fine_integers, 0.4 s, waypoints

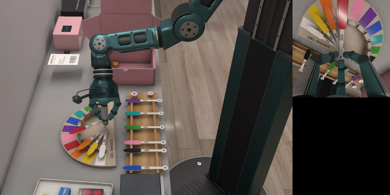R 446 -165 72, 0 0 -100, -51 -86 0, 14, tips 0 -17 152, 12 7 153, -13 7 153. Base. Camera 869 624 897, -46 -62 -64, -82 58 3
44578,-16523,7163,-30298,8236,58,1369,0,-1654,15212,1214,701,15271,-1289,744,15280,0,0,0

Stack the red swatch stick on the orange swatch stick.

44525,-16540,5491,-30292,8256,47,0,0,-1257,15014,934,313,15050,-1074,436,15109,4,0,1
